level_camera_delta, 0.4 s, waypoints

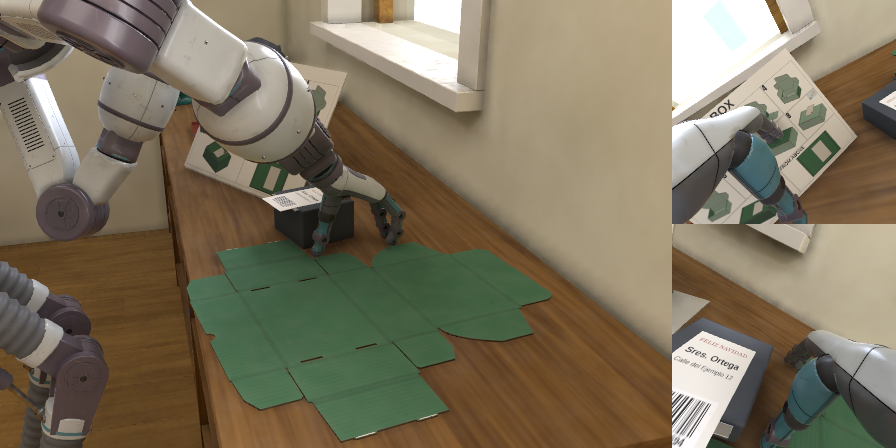R 28 514 1179, -4 99 16, 91 -3 42, 118, tips 22 -11 153, 30 127 154, 6 127 154. L -211 375 1492, 0 100 0, -88 0 -47, 119, tips 21 14 152, 30 -130 154, 6 -130 154. Base. Camera 535, 0 38 93, 100 1 0

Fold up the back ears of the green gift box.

R513501466500500500499t499500500i500500500m499499500 L500500500 B500500500
